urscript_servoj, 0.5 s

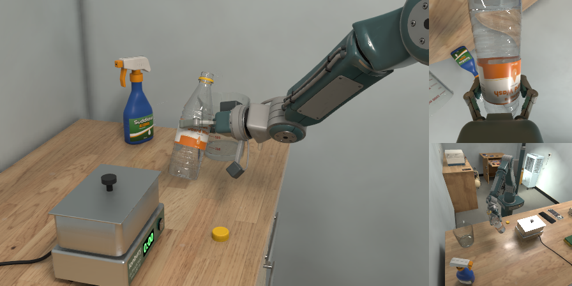R joints 52 25 108 -58 -43 68, 501 -429 1058, 94 -26 -23, 34 82 46, 57. Camera 346 460 1403, 11 -92 -39, -99 -13 2
servoj([0.9107, 0.4397, 1.8800, -1.0109, -0.7577, 1.1835])
rq_move(47)

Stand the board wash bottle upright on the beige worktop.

servoj([0.8552, 0.3820, 2.0231, -0.8366, -0.7255, 0.6694])
rq_move(75)
